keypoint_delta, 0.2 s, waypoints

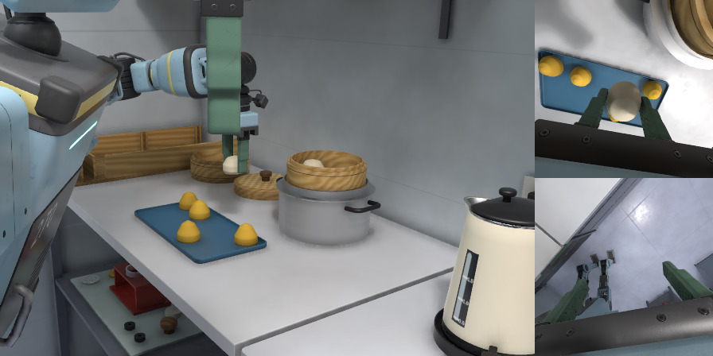R -33 65 428, 0 100 0, 9 0 -100, 110. L -65 324 1223, 0 100 0, 58 0 -81, 47. Base. Camera 477, 0 28 96, 100 -2 0

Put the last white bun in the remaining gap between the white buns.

R500500500 L545463509498500504503500496
